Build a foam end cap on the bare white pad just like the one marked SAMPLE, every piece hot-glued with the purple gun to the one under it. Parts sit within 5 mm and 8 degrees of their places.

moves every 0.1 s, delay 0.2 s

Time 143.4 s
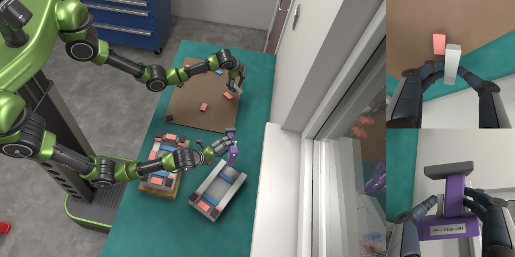C557 R541775407588500547500400500047t500466645i512532647m488528647e408780374 L560802508513598486577499564021t500519645i512482646m488482646e455763490

R467494465 L491496420500496501500
R467496465500499499500 L491497421500496501500
R467496465 L491497420500496500500
R466497465 L491498421500496500500
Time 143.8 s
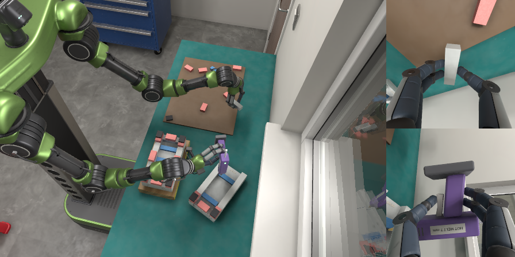C557 R531772396588500548500400500047t500466645i512532647m488528647e399783370 L558800483513598486574500568021t500519645i512482647m488482646e453766477

R466498465500499500500 L491498421500496500500
R466499465 L491499421500496500500
R467499465500500500500 L491499421500496500500
R467500466 L491500421499496499500
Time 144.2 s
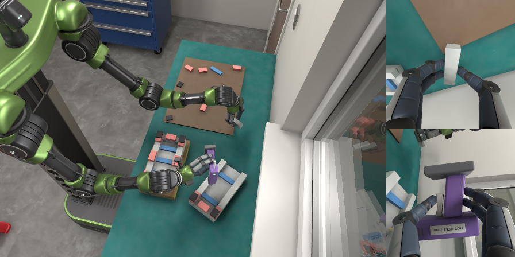C557 R518771382587500549500400500047t500466645i512532646m488528647e390786367 L555800452513598488570500572021t500519645i512482647m488482646e453765464

R467500466 L491500421499496499500
R466501466500501499500 L491502422498496499500
R467502466 L491504424499495499500
R469506469500502500500 L492510432498495499500
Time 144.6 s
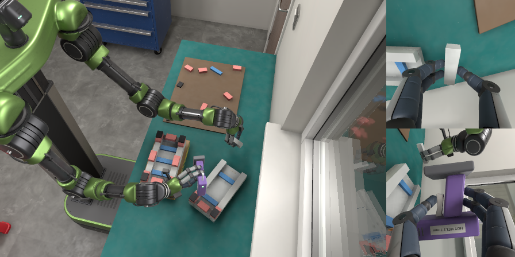C557 R506772370587500549500400500047t500466645i512532646m488528647e382788366 L552800423515598488566499575021t500519645i512482647m488482646e454760451

R473508473500502500500 L493515445499496499500
R481509482 L495517467
R489510491 L498513485
R496507498 L499507497
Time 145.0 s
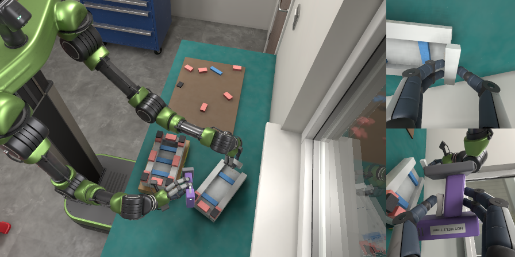C557 R497773359588500548500400500047t500466645i512532646m488528647e374789366 L550802401516598487562500579021t500519645i512482647m488482646e456750437

hold
hold
hold
hold
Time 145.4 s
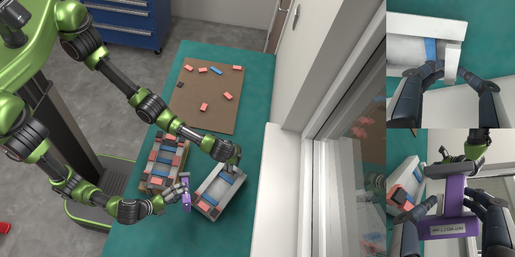C557 R493776355588500547500400500047t500466645i512532646m488528647e372789367 L549807394517598487561500579021t500519645i512482647m488482646e457747435

hold
L499500503
R500499503 L499500504
hold
hold
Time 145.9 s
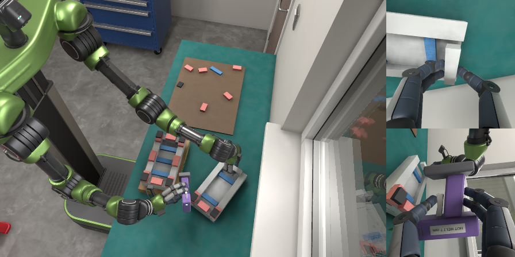C557 R493776355588500547500400500047t500466645i512532646m488528647e372789367 L549807394517598487561500579021t500519645i512482647m488482646e457747435

hold
L499499503497501496500
L499500504494502492500
L499503505494502493500
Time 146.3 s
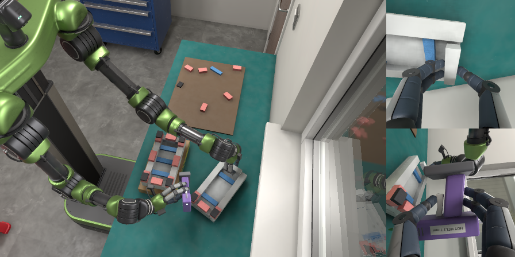C557 R493777356588500547500400500047t500466645i512532646m488528647e372789367 L549807395517598487561500579021t500519645i512482647m488482646e457748435

L499505503
L498504503
L495503503
hold
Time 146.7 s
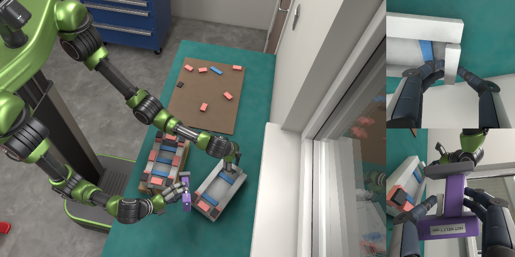C557 R493776356588500547500400500047t500466645i512532646m488528647e372789367 L549809396523595481562500578021t500519645i512482647m488482646e452755439

L497500502
L500503501503500503500
L501507500505500506500
L502508498505500506500
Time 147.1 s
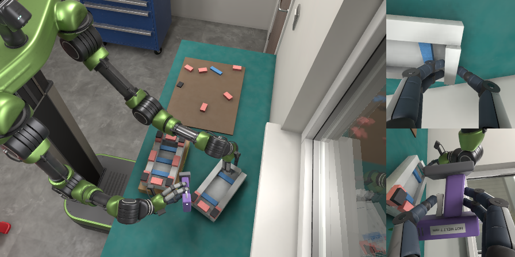C557 R493777356588500547500400500047t500466645i512532646m488528647e372789367 L549809396523595481562500578021t500519645i512482647m488482646e451756440

L501509498503500504500
L500509500502500502500
L499507501
L499504501
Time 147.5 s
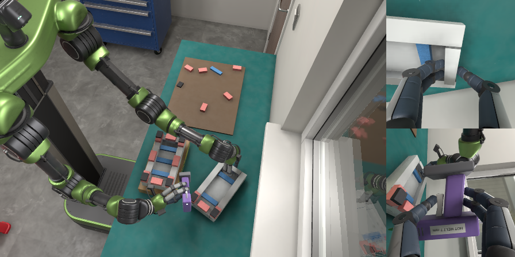C557 R493777356588500547500400500047t500466645i512532646m488528647e372789367 L549813396517598487562500578021t500519645i512482647m488482646e456749436

hold
hold
hold
Lt500499500i500501500m500501500
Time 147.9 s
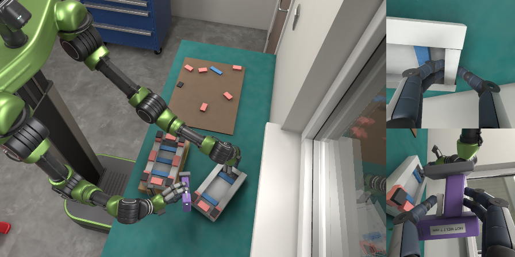C557 R493777356588500547500400500047t500466645i512532646m488528647e372789367 L550815396516598487562500578021t500520645i512481647m488481647e457747435

Lt500499500i500500501m500499500
Lt500502500i500498500m500498500
Lt500503500i500497500m500497500
Lt500504500i500496499m500496500
Lt500508500i500491500m500492500
Lt500508500i500491500m500492500
hold
Lm500496500
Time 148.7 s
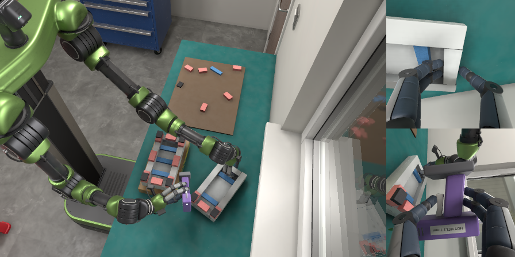C557 R493777356588500547500400500047t500466645i512532646m488528647e372789367 L550815396516598487562500578030t500524645i512477647m488477647e457747435

Lm500498500
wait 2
L499495502
L499488502
L497479507
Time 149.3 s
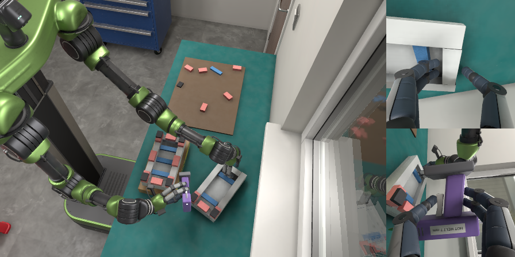C557 R493777356588500547500400500047t500466645i512532646m488528647e372789367 L550815396516598487562500578043t500530645i512471647m488471647e457747435

L493471516500499501500
R501493504 L487471534501498502500
R505484510 L481479554503497503500
R514478522 L476488570503496503500
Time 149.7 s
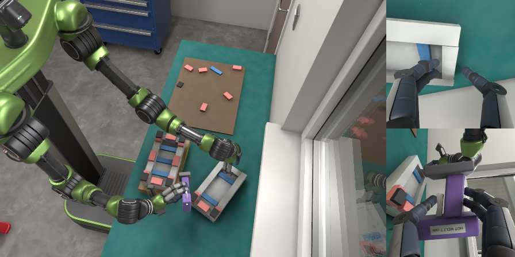C557 R493777356588500547500400500047t500466645i512532646m488528647e372789367 L549809398516598487562500578043t500530645i512471647m488470647e455751437

R526480538 L474494577504496504500
R535485551499501500500 L473497579503495504500
R540491558 L473499579504494504500
R541494559500502500500 L473500579503493504500
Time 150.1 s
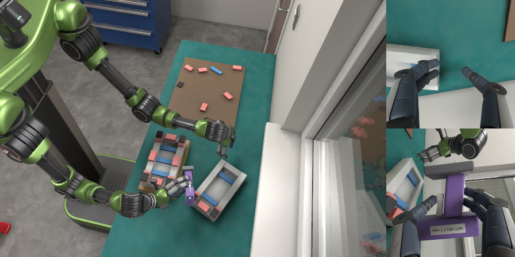C557 R498771362588500547500400500047t500466645i512532646m488528647e376789366 L542803419514599491559499581043t500530645i512471647m488470647e448764449

R541496559500503500500 L473501579503492505500
R541498559500504500500 L473502579503492505500
R541499560500504500500 L472502578503491505500
R541501560500504500500 L473503578503491505500
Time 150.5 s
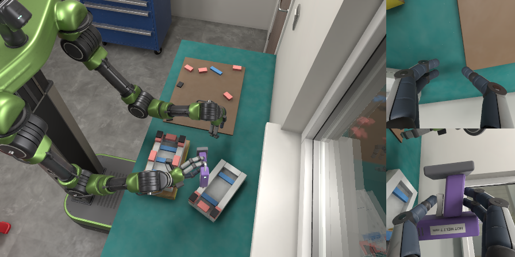C557 R513769382589500545500400500047t500466645i512532646m488528647e385787368 L532803446510599495552499585043t500530645i512471647m488470647e440774461

R541502559499505500500 L473505577502490505500
R538507555499505500500 L475511570502490505500
R533514547499505500500 L478520559501491504500
R523518534500504500500 L484524541501494503500
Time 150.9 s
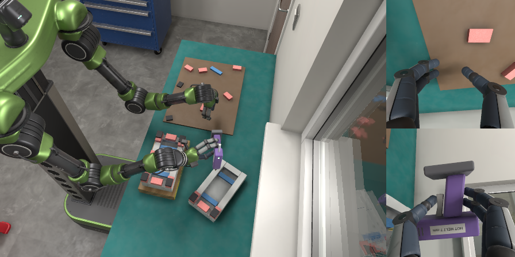C557 R528769403592500540500400500047t500466645i512532646m488528647e397784373 L523804474504600498543500590043t500530645i512471647m488470647e433779471

R512516518 L491520522
R503511505 L496512507
L499505500
L499501499
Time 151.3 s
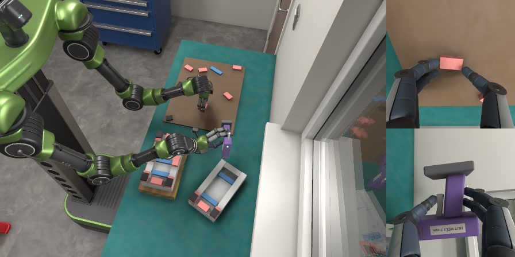C557 R537774417594500535500400500047t500466645i512532646m488528647e404781379 L517812491500600499535501594043t500530645i512471647m488470647e428782477

hold
hold
hold
hold
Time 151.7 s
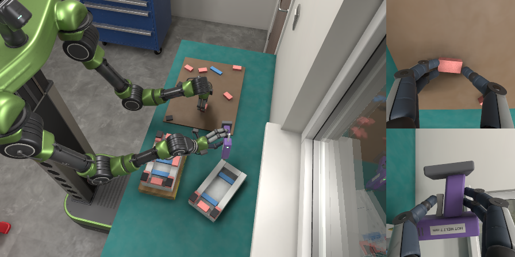C557 R537776417594500535500400500047t500466645i512532646m488528647e404781379 L517813491500600499535501594043t500530645i512471647m488470647e428782477

L499498498
R498498498 L499498497
hold
hold
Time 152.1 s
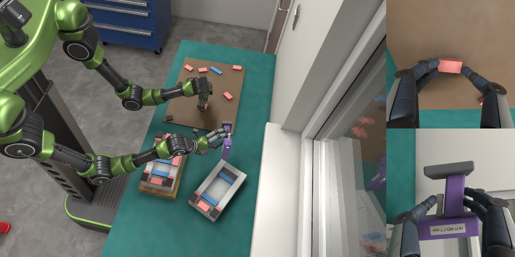C557 R538776417594500535500400500047t500466645i512532646m488528647e404781379 L517813491500600499535501594043t500530645i512471647m488470647e428782477

R499499499
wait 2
R499497499 L499492500t500508500i500492500m500492500
R499495499 L499485500500497498500t500511500i500489500m500489500
R498492499 L497481502500483488500
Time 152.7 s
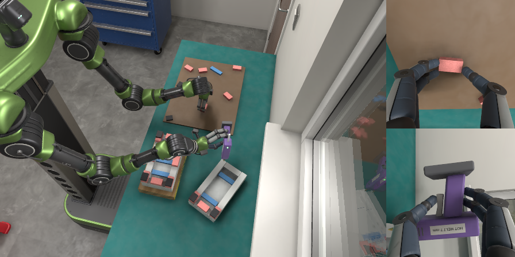C557 R538776417594500535500400500047t500466645i512532646m488528647e404781379 L517813491500600500535500594043t500530645i512471647m488470647e428782477

R498491500 L495483505499468477500
R498490500 L492488507496455470500
R499489500 L492493509491451468500
R499489499 L493496509486450468500
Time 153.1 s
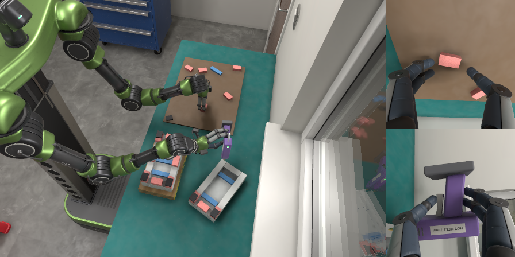C557 R538775416594500535500400500047t500466645i512532646m488528647e404781379 L517809491508600500524498597062t500540645i512461647m488461647e425783477

R499489499 L494498510482450469500
R499490499 L494499510477451470500
R499491500 L494499510473453472500
R499493500 L494499510469454474500
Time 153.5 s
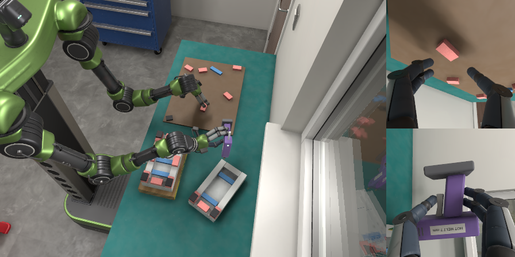C557 R537771417594500535500400500047t500466645i512532646m488528647e405780379 L515806495548587505461517591064t500541645i512460647m488460647e415786477

R499495500 L495499510465455476500
L495499510461456480500
R499498499 L495499511459458483500
L495498511457458488500
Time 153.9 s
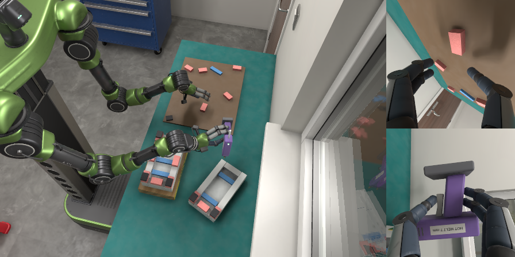C557 R537769417594500535500400500047t500466645i512532646m488528647e406780379 L514806498571570511433560544064t500541645i512460647m488460647e407788479

L495498511456458493500
L496498511455458499500
L497498510456458503500
L498498510458457508500
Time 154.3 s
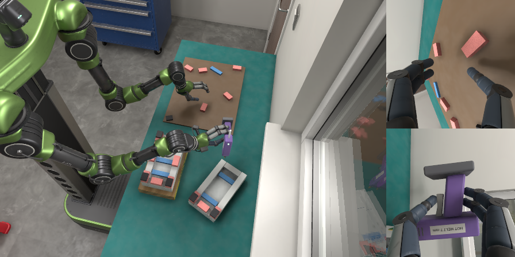C557 R538768417594500535500400500047t500466645i512532646m488528647e406780379 L513805502575564516441576473064t500541645i512460647m488460647e404788481

L497497510460455511500
L497498510462453513500
L497498510464452515500
L498498510468450515500
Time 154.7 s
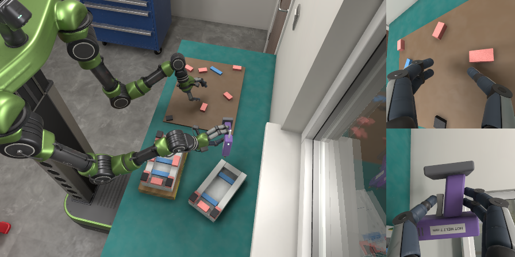C557 R538769417594500535500400500047t500466645i512532646m488528647e406780379 L512805506561578516468542415064t500541645i512460647m488460647e409787485

L498498510471448516500
L498499509475446516500
L497499509478445516500
L497499509482443515500
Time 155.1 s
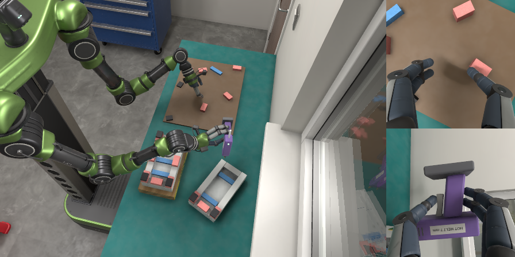C557 R538769417594500535500400500047t500466645i512532646m488528647e406780379 L511805510537592511523502403064t500541645i512460647m488460647e414786488

L497500509486443514500
L497501509490444512500
L498502508493449510500
L498503506496461507500
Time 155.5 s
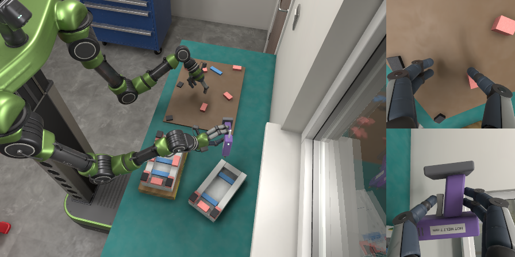C557 R538769417594500535500400500047t500466645i512532646m488528647e406780379 L510806514512599504580493441064t500541645i512460647m488460647e416785489

L498505503498474504500
L498504501499487502500
hold
hold
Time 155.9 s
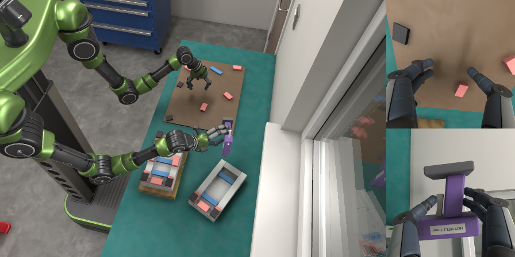C557 R538769417594500535500400500047t500466645i512532646m488528647e406780379 L510807516501600500599499488064t500541645i512460647m488460647e418785489

hold
B500499500
B500491495
B499478486
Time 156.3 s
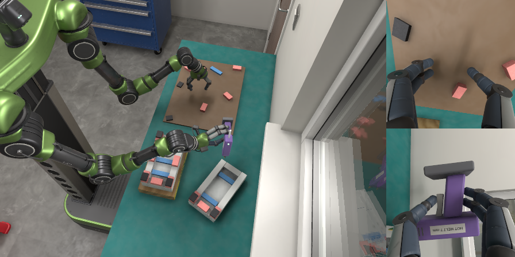C557 R538769417594500535500400500047t500466645i512532646m488528647e406780379 L510808516500600500600500493064t500541645i512460647m488460647e417785488

B498462476
B497450469
B496443464
B496443463
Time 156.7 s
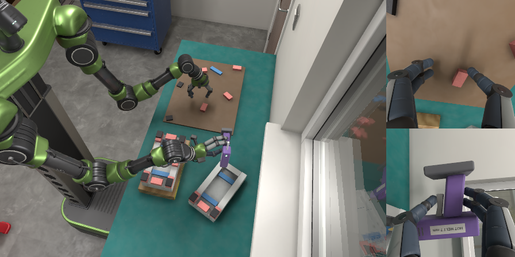C557 R534769398595500530500400501047t500466645i512532646m488528647e401780369 L511809499500600499599500488064t500541645i512460647m488460647e417785478

B497447466
B497457473
B498470481
B499486490
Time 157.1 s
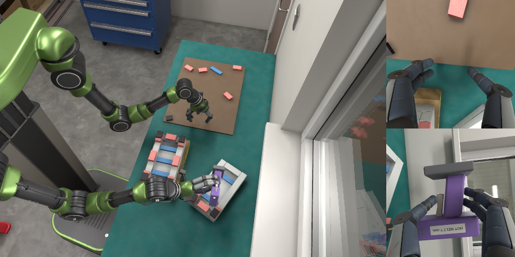C557 R522768356598500521500400500047t500466645i512532646m488528647e388780342 L509808459500600500597500478064t500541645i512460647m488460647e415785449

L501501504
hold
hold
hold
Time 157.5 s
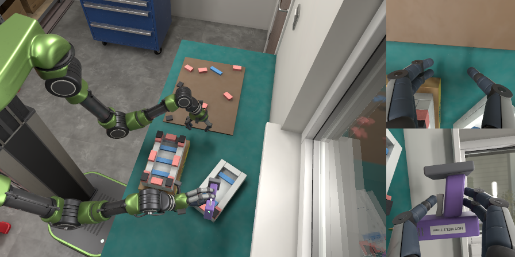C557 R519768347598500518500400500047t500466645i512532646m488528647e382780334 L509808450500600500597500475064t500541645i512460647m488460647e413785439

hold
hold
hold
hold
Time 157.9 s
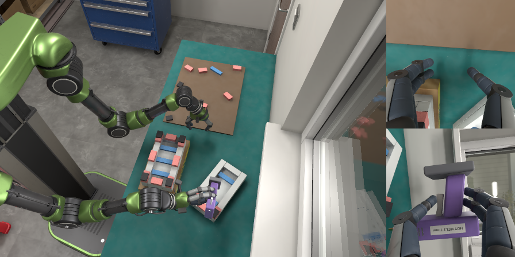C557 R519769347598500518500400500047t500466645i512532646m488528647e382780334 L509808450500600500597500475064t500541645i512460647m488460647e413785439

hold
hold
hold
R501491510500499500500 L499492505t500497500i500502500m500503500
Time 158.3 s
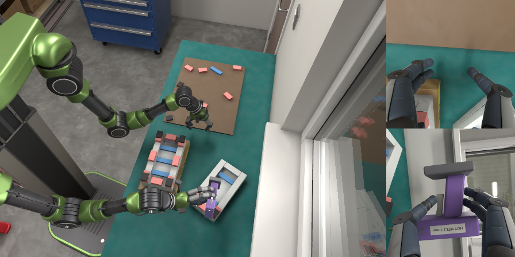C557 R519769347598500518500400500047t500466645i512532646m488528647e383780334 L509808451500600500597500475064t500541645i512460647m488460647e413785439

R505484524500498500500 L501487513500501500500t500489500i500511500m500511500
R511482546500496500500 L504486527t500497500i500502500m500502500
R515488564500495500500 L506490539500502500500t500496500i500503500m500503500
R518493575500494500500 L508494547500503500500t500496500i500505500m500505500
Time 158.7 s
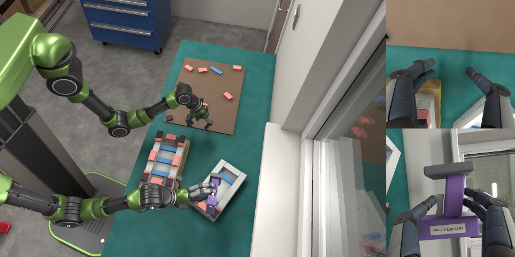C557 R520765352598500519500400500047t500466645i512532646m488528647e384779335 L510805453500600500597500475053t500535645i512465647m488465647e415784440

R519496579500494500500 L508496550500504500500t500496500i500504500m500503500
R519498579500494500500 L508498550500504500500m500503500
R519501579500494500500 L507500549500504499500t500498500i500502500m500502500
R519504579500494500500 L508503549501504499500t500497499i500503499m500503499
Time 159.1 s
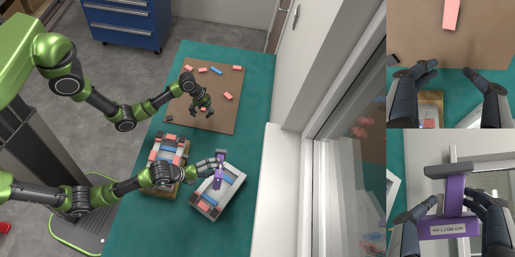C557 R527763379597500526500400500047t500466645i512532646m488528647e392774343 L513804470500600500596500471047t500532645i512468647m488468647e420782446

R518509577500495500500 L507507547501504499500t500499500i500502500m500502500
R515520566500496500500 L506515536501503500500t500497500i500503500m500503500
R510530551 L503521523500502500500t500499500i500501500m500501500
R505529529 L500519509t500501500
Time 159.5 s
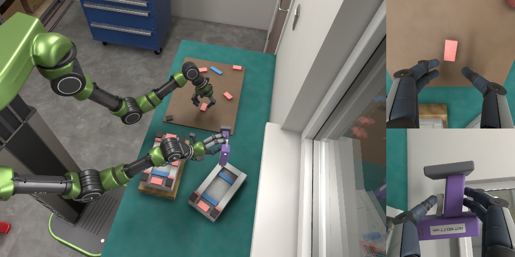C557 R535766407595500532500400500047t500466645i512532646m488528647e401765355 L516806487500600500594500466042t500530645i512470647m488470646e426778454

R501520511500499500500 L499512503
R499509500
hold
hold
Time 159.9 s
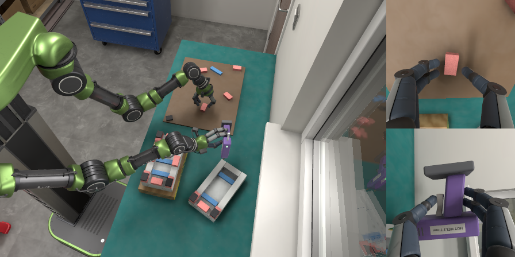C557 R537775417594500534500400500047t500466645i512532646m488528647e405758362 L517812491500600500594500465042t500530645i512472647m488471646e426777456

hold
hold
R499503500t500509499i500496500m500495499 L499506499500501500500t500492500i500505500m500505500
R498508500t500513498i500493499m500492498 L499513498t500490500
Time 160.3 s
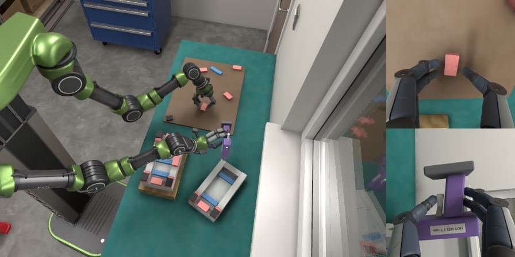C557 R537776417594500534500400500047t500466645i512532646m488528647e405758361 L517813491500600500594500465042t500530645i512472646m488471646e426777456

R498510500i500492499m500491497 L499516498500502500500t500496500i500505500
R498508500 L499512499t500496500i500505500m500505500
R497504498m500492498 L499506499i500505500m500504500
R495500495t500511497 Lt500499500i500501500m500501500
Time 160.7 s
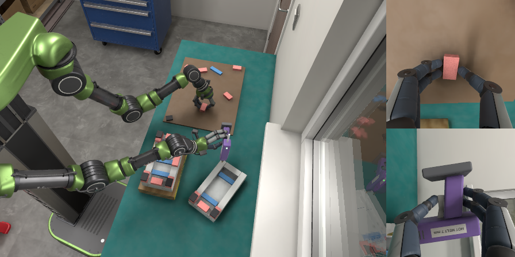C557 R537779417594500534500400500042t500469645i512529646m488526646e406758362 L517817491500600500593500464030t500523645i512476646m488476646e426777456

R493499493 Lt500496499i500503499m500502499
R493498492 Lt500492497i500505498m500505498
L499499500t500491497i500507498m500507498
L499499500
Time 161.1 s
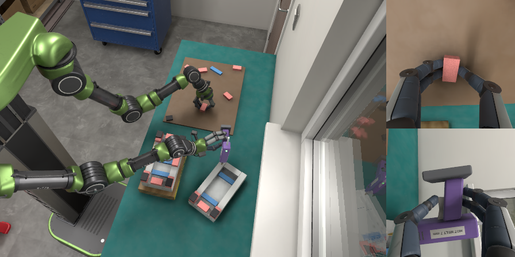C557 R536780416594500534500400500041t500469645i512529646m488526646e405759361 L517818490500600500593500463025t500521645i512479646m488478646e426777456

Lt500493498i500507498m500507498
Lt500493498
Lm500506499
Rt500508498i500495499m500494499 L499497499t500495499i500505499m500504499
Rt500507499i500496499m500495499 L499491499t500497500i500503500m500503500
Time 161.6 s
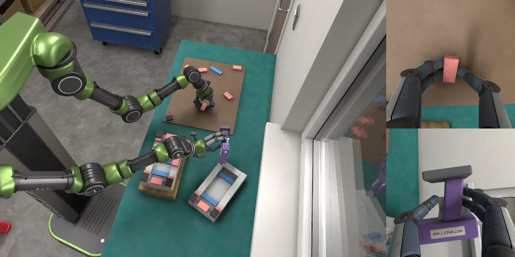C557 R535780415594500534500400500041t500469645i512529646m488526646e404761360 L517818491500600500593500463020t500518644i512481646m488481645e426777456

Rt500506499i500497499m500496499 L499481497t500498500i500502500m500502500
R498493499t500505500i500498500m500497500 L501465486500501499500
R498485499t500505499i500498500 L505454471500502499500
R498471497i500498500m500497500 L510458450500505500500
